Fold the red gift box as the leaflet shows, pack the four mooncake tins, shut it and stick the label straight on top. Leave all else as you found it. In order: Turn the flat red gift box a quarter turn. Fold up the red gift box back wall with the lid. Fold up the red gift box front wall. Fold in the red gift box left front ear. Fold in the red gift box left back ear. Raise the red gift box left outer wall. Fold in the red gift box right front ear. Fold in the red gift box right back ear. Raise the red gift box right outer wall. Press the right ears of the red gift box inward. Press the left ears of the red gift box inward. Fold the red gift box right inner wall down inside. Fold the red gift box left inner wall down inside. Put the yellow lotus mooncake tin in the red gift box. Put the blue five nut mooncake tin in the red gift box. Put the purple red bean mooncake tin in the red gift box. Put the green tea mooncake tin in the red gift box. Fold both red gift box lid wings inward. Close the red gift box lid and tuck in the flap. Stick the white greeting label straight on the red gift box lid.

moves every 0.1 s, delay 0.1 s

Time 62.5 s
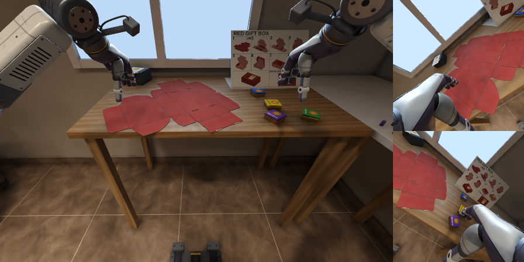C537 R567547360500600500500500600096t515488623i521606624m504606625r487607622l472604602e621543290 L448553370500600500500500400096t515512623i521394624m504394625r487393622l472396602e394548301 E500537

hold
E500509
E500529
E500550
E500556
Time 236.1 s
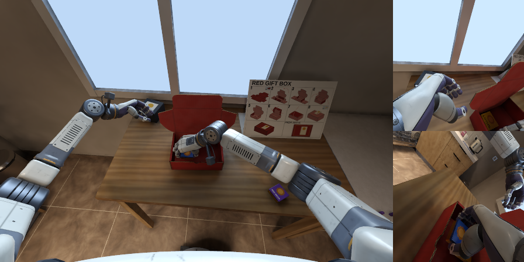C550 R491667350495598517400495501052t515514624i521581625m504581625r488580622l473582609e582614295 L448635382576564494493500400028t515475625i521431625m504432625r488431622l472429609e393607280 E500550

R500527501
R499515500
hold
hold
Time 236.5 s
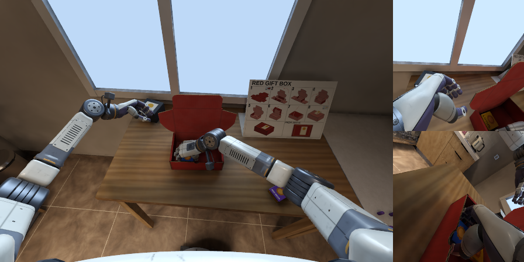C550 R491676350495598517400495501052t515514624i521581625m504581625r488580622l473582609e579617293 L448635382576564494493500400028t515475625i521431625m504432625r488431622l472429609e393607280 E500550

R501500500
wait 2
Rt501516498i500492499m500496499r500497500l500499500
Rt500505500i500497500m500498500r500499500
Rt500499500i500501500m500501500r500501500l500501500
Rt500497500i500503500m500503500r500503500l500504500
Rt500495500i500505500m500505500r500506500l501504500
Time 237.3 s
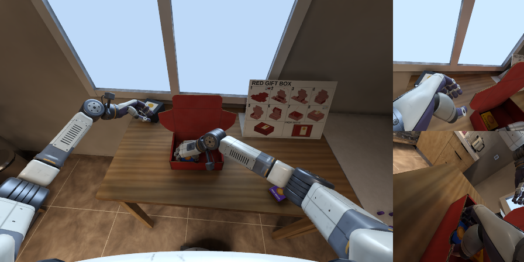C550 R491676350495598517400495501055t515512624i522582625m504582625r488581622l473582609e579617293 L448635382576564494493500400028t515475625i521431625m504432625r488431622l472429609e393607280 E500550

Rt500491500i500509500m500509500r500508500l500506500
Rt500493500i500506500m500505500
Rt500497500i499503500
R500498500l500501500
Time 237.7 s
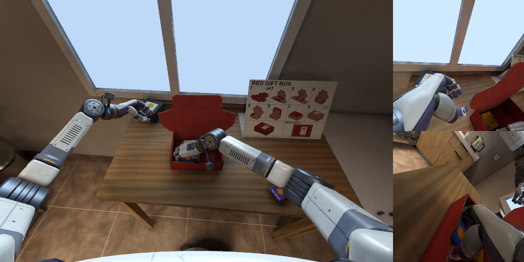C550 R491676350495598517400495501070t515504624i522590625m504589625r488589622l473589609e579617293 L448635382576564494493500400028t515475625i521431625m504432625r488431622l472429609e393607280 E500550

R500486500l500502500e506493505
R500471500i500499500
R500457498
R501451494500501500500
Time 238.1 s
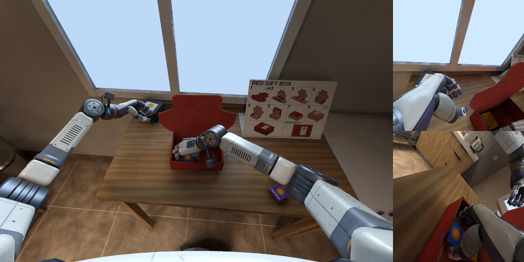C550 R491667350495598517400495501069t515505624i521589625m504589625r488589622l473589609e582614295 L448635382576564494493500400028t515475625i521431625m504432625r488431622l472429609e393607280 E500550

R510451488500504500500
R522458483499508499500
R538476479499513499500
R549493477499516499500
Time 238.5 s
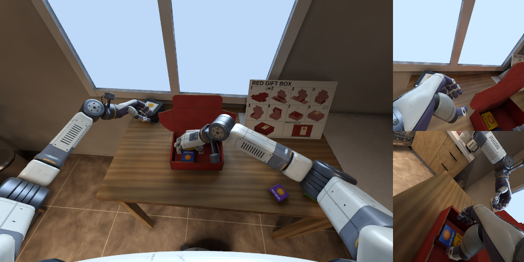C550 R497651345497598518400496508069t515505624i521589625m504589625r488589622l473589609e589611295 L448635382576564494493500400028t515475625i521431625m504432625r488431622l472429609e394607280 E500550

R555505475498518499500
R556507476498519498500
R556508476498520498500
R556507477499520498500
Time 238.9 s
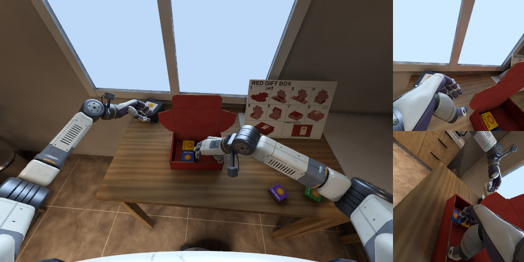C550 R517652336503599516405497532069t515505624i521589625m504589625r488589622l473589609e607610282 L448634382576564494493500400028t515475625i521431625m504432625r488431622l472429609e393607280 E500550

R556507477499519498500
R556507477499519498500
R556507477499519498500
R556507477499520498500
